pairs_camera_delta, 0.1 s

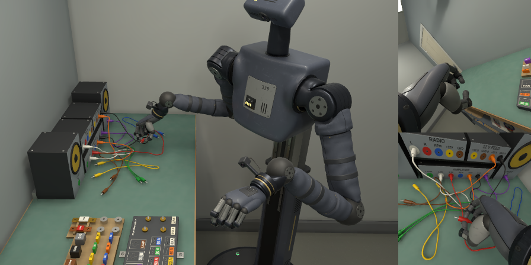R -247 43 1681, -7 99 10, -86 -11 49, 1, tips 17 34 106, 19 56 108, 7 45 63, -10 43 56, -22 42 51. L 51 241 944, -46 89 7, 61 26 75, 9, tips 18 -30 106, 18 -65 108, 7 -43 74, -10 -40 66, -21 -39 59. Base. Camera 929, 2 -88 -48

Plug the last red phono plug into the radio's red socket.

R: position x=-25 y=+1 z=-27 rotation rx=-1.6 ry=+15.9 rz=+5.4 grip=-1 thumb thumb_x=+3 thumb_y=+16 thumb_z=-9 index index_x=+2 index_y=-15 index_z=-10 middle middle_x=+0 middle_y=+0 middle_z=+1 ring ring_x=+0 ring_y=+0 ring_z=+0 little little_x=+0 little_y=+0 little_z=+0 | L: position x=+0 y=+0 z=+0 thumb thumb_x=+0 thumb_y=+0 thumb_z=+0 index index_x=+0 index_y=+0 index_z=+0 middle middle_x=+0 middle_y=+0 middle_z=+0 ring ring_x=+0 ring_y=+0 ring_z=-1 little little_x=+0 little_y=+0 little_z=+0 | base forward=+0 left=+0 turn_left=+0.0
